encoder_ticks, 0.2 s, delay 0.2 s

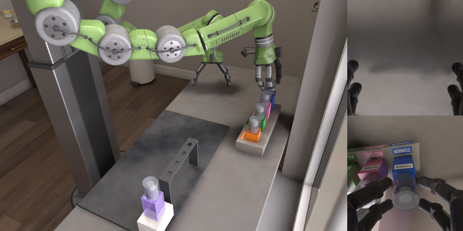R joints -30 58 13 37 131 118 93, 674 105 896, 25 -4 -97, 25 97 3, 36, tips 18 -25 147, 18 26 147, -18 26 147, -18 -26 147. L joints 12 -32 76 70 128 152 -61, 430 228 801, 3 -17 -99, 99 16 0, 126, tips 18 74 147, 18 -74 147, -18 -74 147, -18 74 147. Torso joints 609. Base. Camera 687 -863 1453, -31 74 -59, 94 34 -6
1702,2702,2195,2472,3537,3394,3109,36,18,-25,147,18,26,147,-18,26,147,-18,-26,147,2185,1686,2913,2846,3500,3774,1349,126,18,74,147,18,-74,147,-18,-74,147,-18,74,147,609,0,0,2048

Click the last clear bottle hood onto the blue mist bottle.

1697,2636,2331,2512,3428,3542,2994,41,18,-28,147,18,28,147,-18,28,147,-18,-28,147,2184,1686,2914,2846,3500,3774,1350,126,18,74,147,18,-74,147,-18,-74,147,-18,74,147,609,0,0,2048
